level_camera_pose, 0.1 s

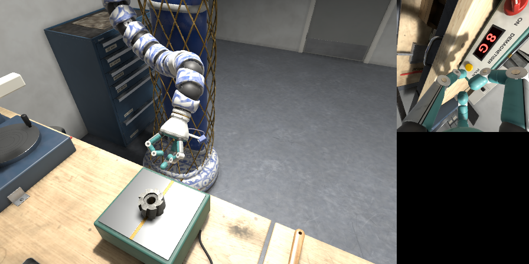R -123 572 498, -34 67 -66, -31 -75 -59, 10, tips 0 0 147, 17 10 108, -17 9 108. Camera 1528, -2 66 75, 100 3 0
R469643374466567434469425441010t500500500i500500500m500500500

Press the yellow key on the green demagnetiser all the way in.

R466646369466567434470426441010
